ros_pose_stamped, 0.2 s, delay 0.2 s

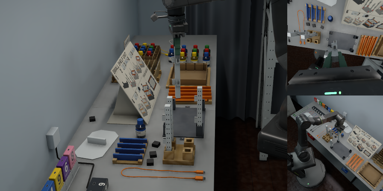R 549 85 369, 0 1 -100, 68 -74 -1, 20. Base. Camera -358 1453 936, 57 -71 -42, -80 -60 -5
pose: {position: {x: 0.5486, y: 0.0854, z: 0.3687}, orientation: {x: -0.932, y: -0.363, z: 0.001, w: 0.004}}
gripper: {position: 0.0195}
base: {forward: 0.0000, left: 0.0000, turn_left: 0.000}

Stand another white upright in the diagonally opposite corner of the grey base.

pose: {position: {x: 0.6070, y: 0.0192, z: 0.3577}, orientation: {x: -0.817, y: -0.577, z: 0.000, w: -0.003}}
gripper: {position: 0.0000}
